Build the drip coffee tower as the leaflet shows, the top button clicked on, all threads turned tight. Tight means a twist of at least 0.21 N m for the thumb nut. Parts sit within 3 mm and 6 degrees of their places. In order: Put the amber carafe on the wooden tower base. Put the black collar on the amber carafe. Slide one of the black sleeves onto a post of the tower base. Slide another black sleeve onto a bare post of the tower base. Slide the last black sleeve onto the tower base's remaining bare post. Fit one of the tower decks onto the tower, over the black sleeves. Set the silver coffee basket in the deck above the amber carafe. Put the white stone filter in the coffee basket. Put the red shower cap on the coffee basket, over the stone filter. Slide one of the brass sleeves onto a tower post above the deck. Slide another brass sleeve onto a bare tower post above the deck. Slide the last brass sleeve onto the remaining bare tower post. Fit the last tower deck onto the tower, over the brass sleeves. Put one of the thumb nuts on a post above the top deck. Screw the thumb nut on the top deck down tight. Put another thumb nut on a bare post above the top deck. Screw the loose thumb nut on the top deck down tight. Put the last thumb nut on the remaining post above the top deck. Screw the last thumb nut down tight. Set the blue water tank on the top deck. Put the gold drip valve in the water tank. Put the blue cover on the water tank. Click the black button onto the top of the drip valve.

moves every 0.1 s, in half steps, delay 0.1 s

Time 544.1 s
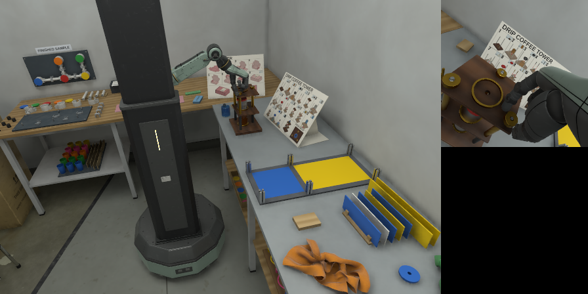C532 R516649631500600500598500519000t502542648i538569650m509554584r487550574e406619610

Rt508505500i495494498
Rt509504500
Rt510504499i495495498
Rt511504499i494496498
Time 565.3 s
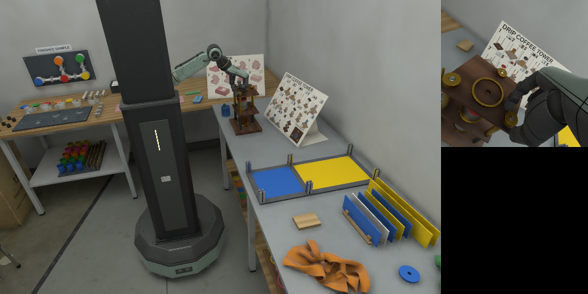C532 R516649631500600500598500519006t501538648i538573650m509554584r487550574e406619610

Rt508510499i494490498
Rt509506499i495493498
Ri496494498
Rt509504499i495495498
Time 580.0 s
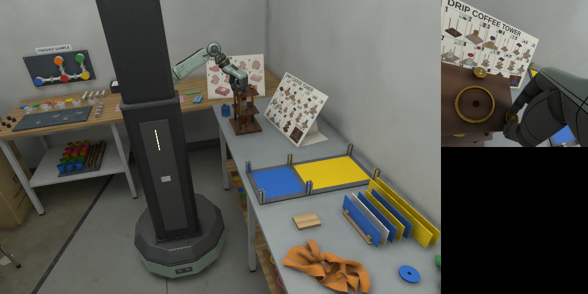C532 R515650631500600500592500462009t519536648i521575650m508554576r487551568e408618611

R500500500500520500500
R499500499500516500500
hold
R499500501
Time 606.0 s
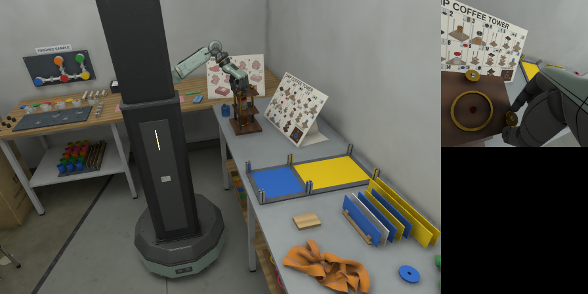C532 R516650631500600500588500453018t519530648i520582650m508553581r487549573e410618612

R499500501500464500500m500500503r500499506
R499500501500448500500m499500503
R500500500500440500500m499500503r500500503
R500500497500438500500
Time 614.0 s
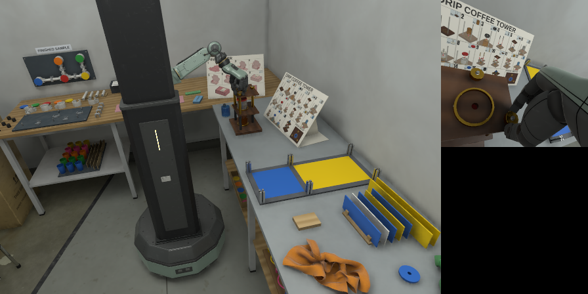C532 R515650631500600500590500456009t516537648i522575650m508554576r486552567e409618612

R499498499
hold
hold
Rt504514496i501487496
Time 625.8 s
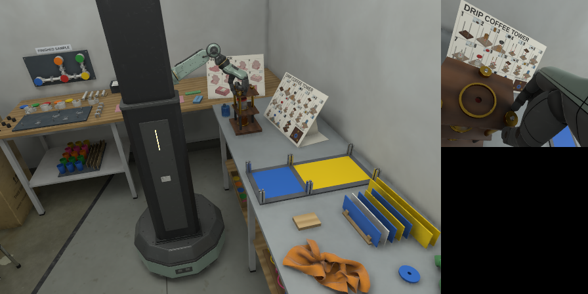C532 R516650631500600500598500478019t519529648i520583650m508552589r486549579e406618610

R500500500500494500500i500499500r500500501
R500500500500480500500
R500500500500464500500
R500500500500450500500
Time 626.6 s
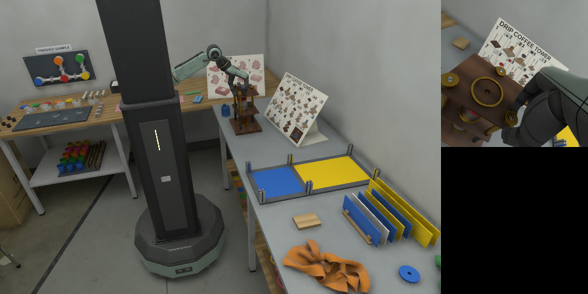C532 R516650631500600499599500515019t519529648i520583650m508552589r486549580e405619610

R499500501t500501500i500498500
Rt500504500i500495500
hold
Ri500495500
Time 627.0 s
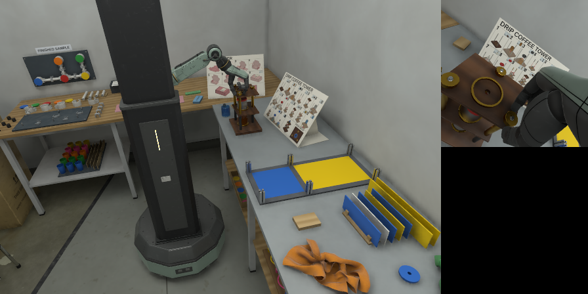C532 R516650631500600499599500515016t519532648i520580650m508552589r486549580e405619610

Rt500503500i500495500
Ri500495500
Rt500503501i500499500
Rt501505499i501493498r500500499
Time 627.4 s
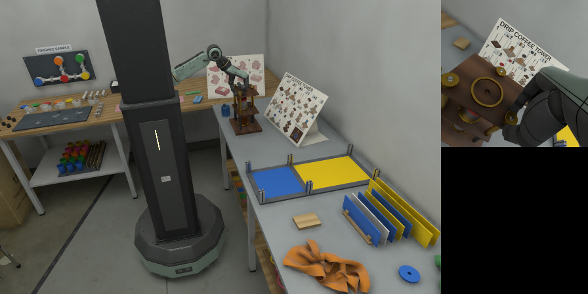C532 R516650631500600499599500515011t519534649i521577651m508553589r486549580e405619610

Rt502513496i503484495m500500497r500500496
Rt502522493i504476492m500500496
Ri504476491r500500496
Rt502523493i504476491m500500496r500500497
R497500500500502500500m500500496r500500497
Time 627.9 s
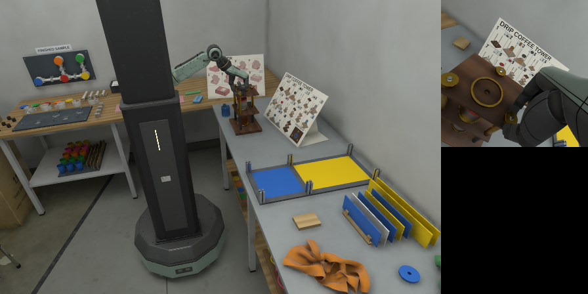C532 R516650631500600499599500515009t520536648i521574650m508553586r486549575e405619610

R499500499500510500500m500500496r500501497
R500500500500516500500m500500496r500501497
R499500501500520500500
R497500500500522500500m500500496r500501497
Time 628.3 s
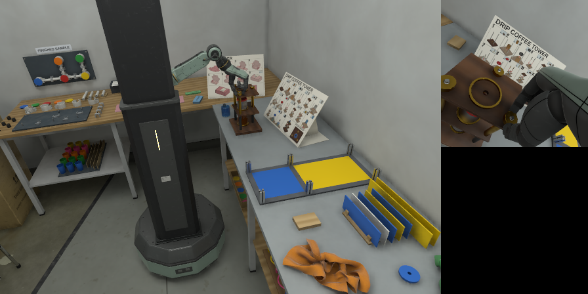C532 R516650631500600500600500506009t518536648i522574650m508553580r486550571e405619610

R499500499500524500500
R499500499500524500500
R499500499500524500500t507522493m500501498r500501498
R499500499500522500500
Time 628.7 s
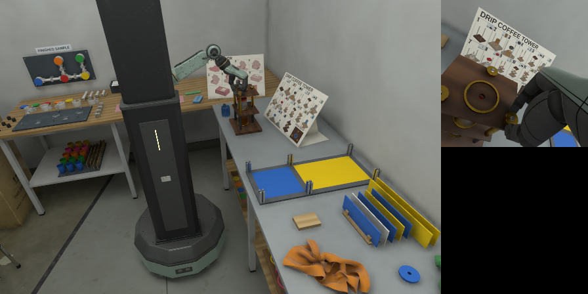C532 R516650632500600500599500489008t515536648i522574650m508553577r486551569e405619610

R499500499500520500500
R499500499499518501500t510523493
R497500497499514501500
R497500497500510500500t512523493i502477492
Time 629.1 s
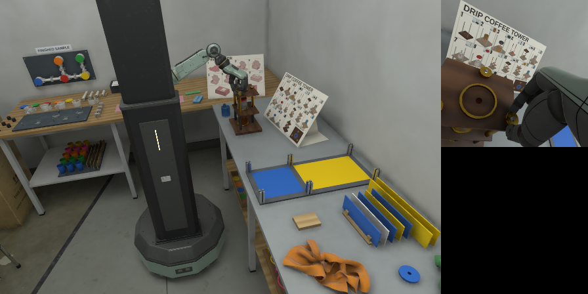C532 R516650632500600500597500475009t514536648i522574650m508554576r486551567e407618611

hold
Rt513523493
hold
hold
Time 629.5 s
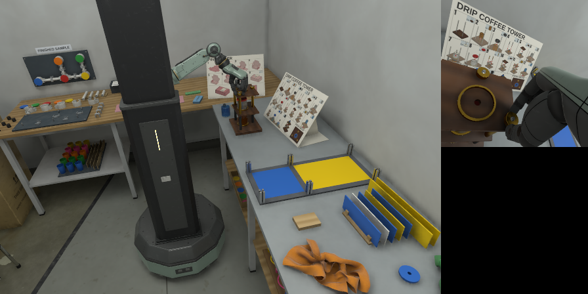C532 R516650632501600500596499473009t515536648i521574650m508554576r486551567e407618611

Rt508514497i502486496
Rt501503499i500498499
Rt499500500i500501500
Rt500499500
R499500499
Rt501499500i500500499
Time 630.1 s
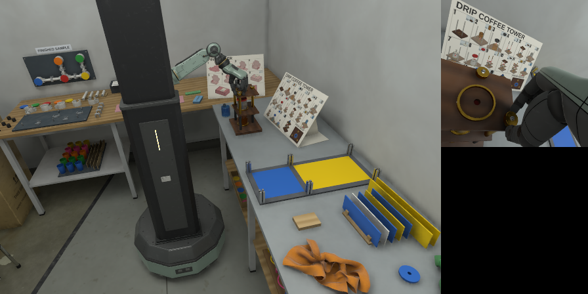C532 R516650631500600500596500472012t514534648i521577650m508554576r486551567e407618611

Rt500496500i499503500
Rt503494500i499506499m500500502r500498505
Rt504496501i499506500m500499509r500499506
Rt504499501i500503500m500499506r500499506
Rm500500504r500499507
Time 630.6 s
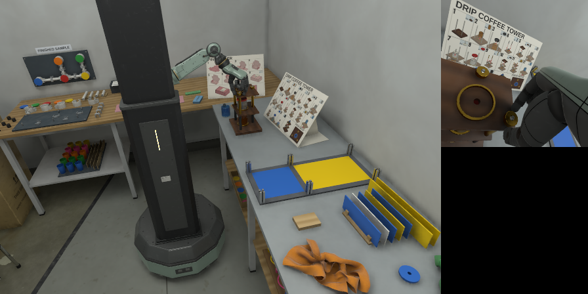C532 R515650631500600500596500472020t517529649i520583650m508553581r486550572e407618611

Ri500499500m500500503
Rr500499505
Rt501500500i500499500
Rm500500503
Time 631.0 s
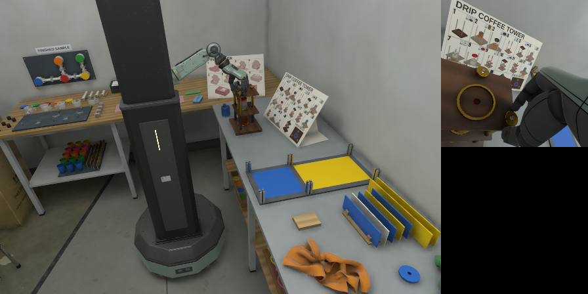C532 R516650631500600500596500472019t519530649i520583650m508553585r487549579e407618611

R500494500t501498500i500502500
R500478500t500494500i499505500m500500503
R501462510t500491500i499508500m500500503
R504452527t500489500i499510500
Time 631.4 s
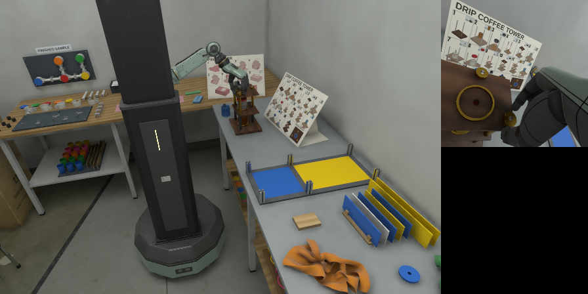C532 R515647631500600500596500472024t519526649i520586650m508553588r487548580e408618611

R507444547499498501500t500489500i500511500
R509436568499494501500t500490500i500510500
R506438585501494501500
R497456596501494501500
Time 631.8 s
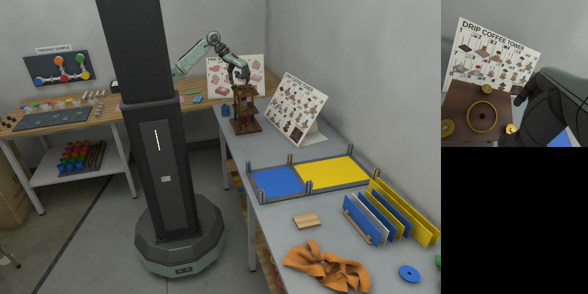C532 R517634643500600499597499475043t519513649i519599650m508552590r487549580e419617617

R489484602500492500500
R479516600500492500500
R472542593501492501500
R468562581501494501500
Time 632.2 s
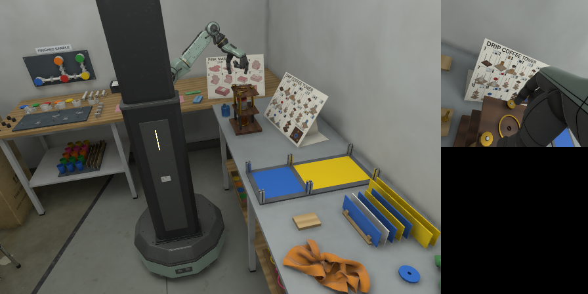C532 R514633665500600499598500480046t519511649i519601650m508552590r487549580e421616623

R465578567501494501500
R465588555503494500500
R465594550
R466598542501496499500
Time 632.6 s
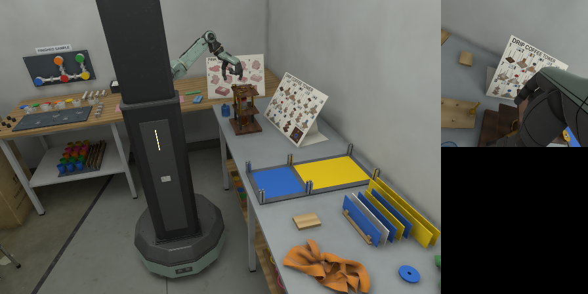C532 R506650680500600499599500484046t519511649i519601650m508552590r487549580e416617623

R468600535
R468602530503496500500
R468602527501496501500
R469600523501496501500
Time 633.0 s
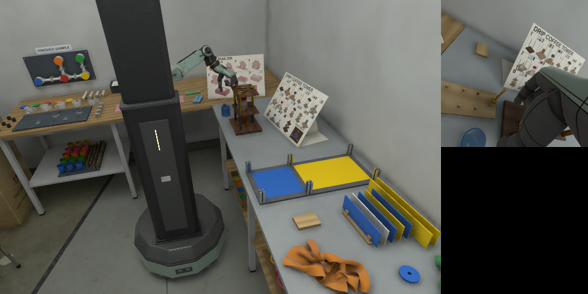C532 R499672688500600499599500487046t519511649i519601650m508552590r487549580e413617622

R476588518
R483568511
R489548506
R496532501501498499500
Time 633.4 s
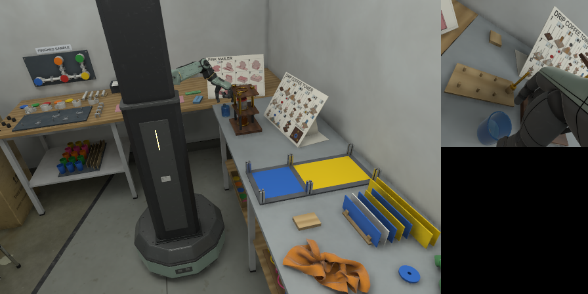C532 R494690692500600499599500488046t519511649i519601650m508552590r487549580e414617623

R500518500
hold
hold
R500510500
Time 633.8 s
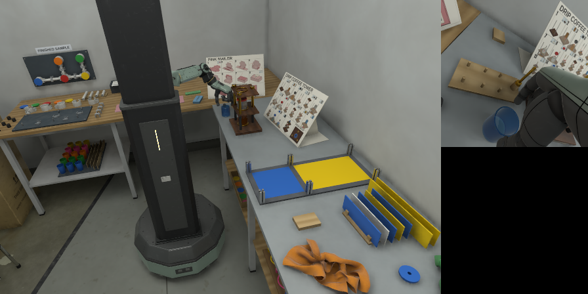C532 R494693692500600500599500489046t519511649i519601650m508552590r487549580e414617623

R500520500
R500524500
R501524499t500501500i500499500
R501520499t500504500i500496500
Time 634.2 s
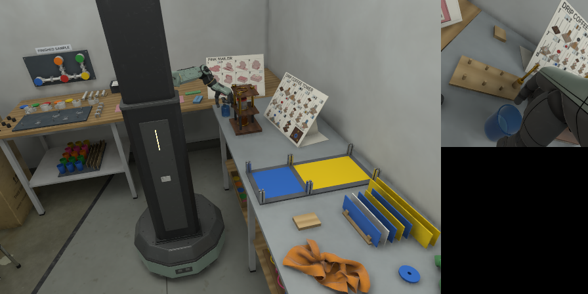C532 R494697692500600500599500489046t519511649i519601650m508552590r487549580e414617624

R500514500
Rt500504500i500496500
Rt500504500i500495500
Ri500495500
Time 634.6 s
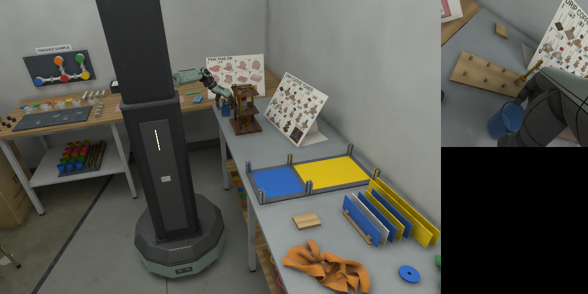C532 R494700692500600500599500489040t519515649i519596650m508552590r487549580e415617625

R500500500t500504500i500495500
Rt500504500i500494500
Rt500500499i500499500
Rt501504499i501495499m500500499r500500499
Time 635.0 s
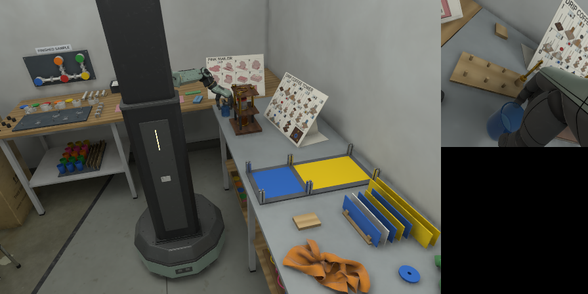C532 R494700692500600500599500489035t519518649i519592650m508552590r487549580e415617625

Rt501510499i501491499m500500496r500500496
Rt501514499i502487498
Rm500500496r500500496
R500498500t501514498i502486498m500500496r500500497
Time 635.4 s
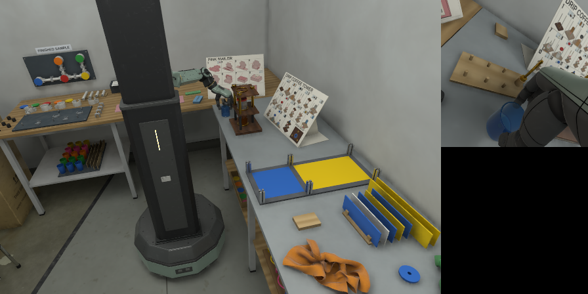C532 R494700692500600500599500489033t520519649i520591650m508553586r487549576e415617625

R500482500i501486498m500500496r500500497
R501462499m500500496r500501497
R510438496m500500496r500501497
R520418491
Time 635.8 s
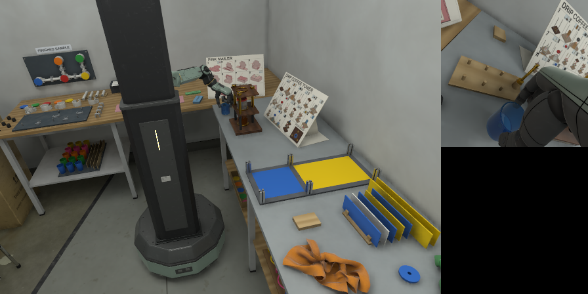C532 R495692691500600500599500489033t520520649i519591650m508553580r486549572e414617623

R527404490m500500497r500501497
R530398487499498501500
R531396486m500501497r500501497
R533396484500498500500
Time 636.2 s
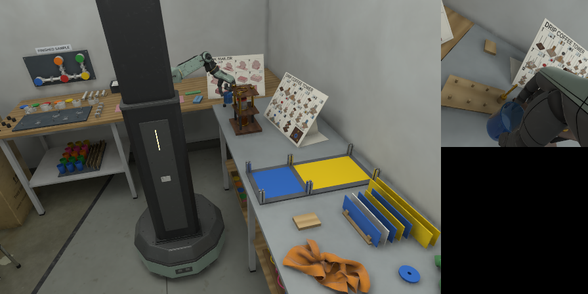C532 R501670689500600500599500490033t520520649i519591650m508553577r486550569e414617622

R532396482500496500500
R534398477
R535398473499498501500
R534400469499496501500
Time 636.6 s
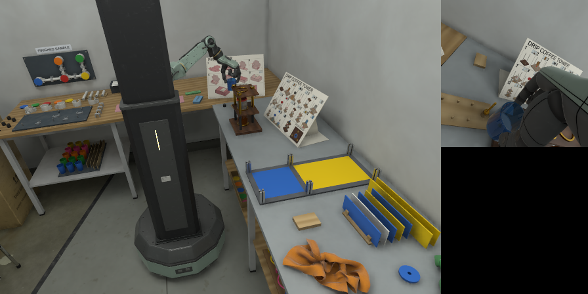C532 R509647684500600500600500492033t520520649i519591650m508554576r486551568e419616625

R535404462
R537408455499496499500
R537416443499496499500
R534432432500496500500
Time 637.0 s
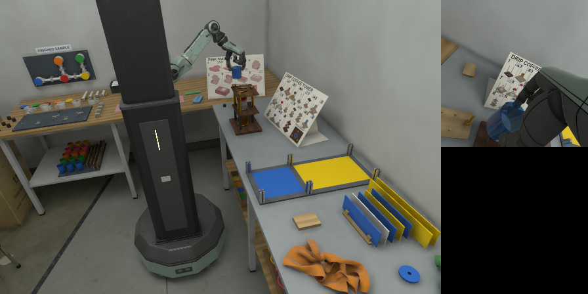C532 R516627674500600500600500495033t520520649i519591650m508554576r486551567e427614627

R528462421500494500500
R520494415499494501500
R507526419497496500500
R498548428499496499500
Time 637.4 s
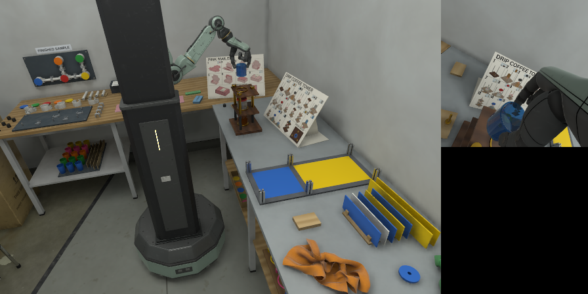C532 R521624656499600500600501499033t520520649i519591650m508554576r486551567e427615621

R496550451
R496542473500498500500
R499532490
R500522497
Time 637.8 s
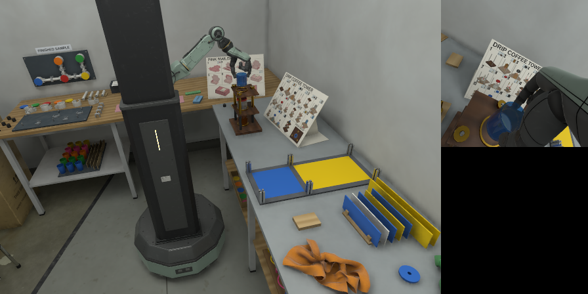C532 R520634648499600500600501501033t520520649i519591650m508554576r486551567e420617616

R500510500
hold
Rt500513498r500501500
hold
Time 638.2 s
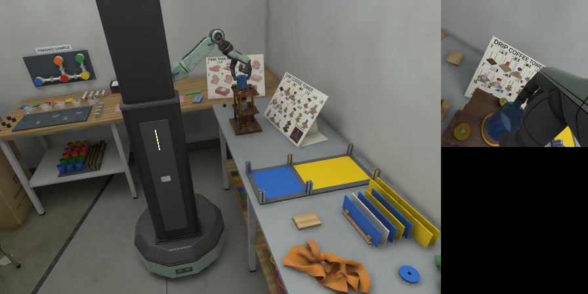C532 R520635648500600500600500501033t520520649i519590650m508554576r486551567e419617616

hold
R500506500
R497514500
R496514499
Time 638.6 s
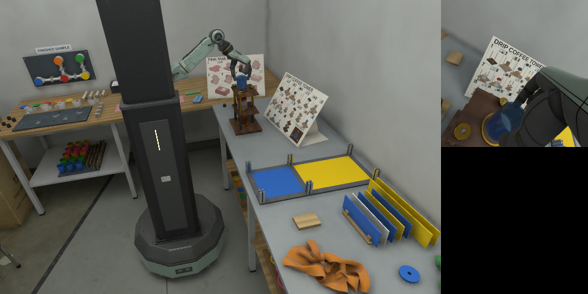C532 R520637648500600500600500501033t519519649i519590650m508554576r486552567e418617615

R499510499503500500500
R500510500
R500510500500500500500
R501508501
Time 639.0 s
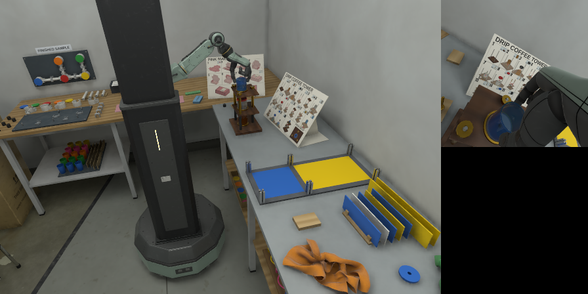C532 R520639648500600501600500501033t519520649i519590650m508554576r486552567e417618615

R501508501
hold
hold
hold
R500502497504500496500
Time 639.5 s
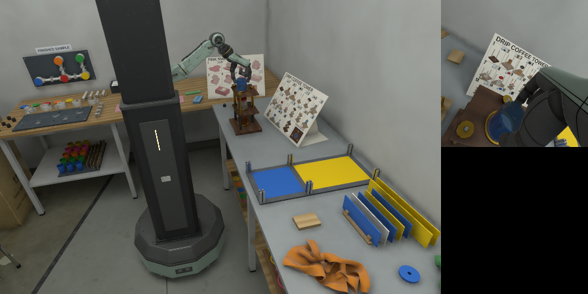C532 R520640649499600501600501501033t519520648i519590650m508554576r486552567e417617615

R501500499507500493500
R500498500506500494500
R497498500
R497498500
